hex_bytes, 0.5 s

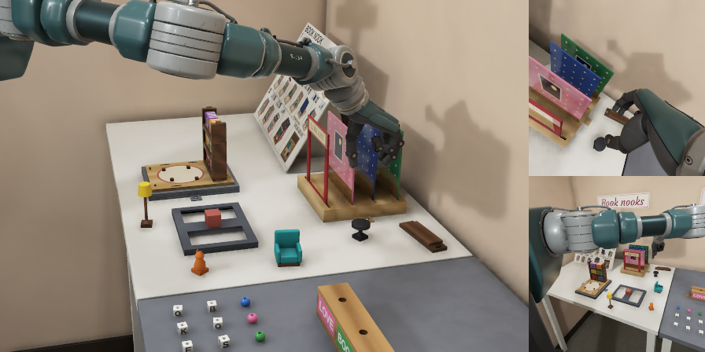R 203 508 1253, -3 99 10, 94 -1 34, 47, tips 15 16 124, 24 78 125, 6 78 125, -10 40 66, -21 39 60. Base. Camera 1462, 0 40 92, 100 -1 0

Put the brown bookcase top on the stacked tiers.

4AFB41B2E8237137A780C800800800800800800800800800800800800800800800800800800
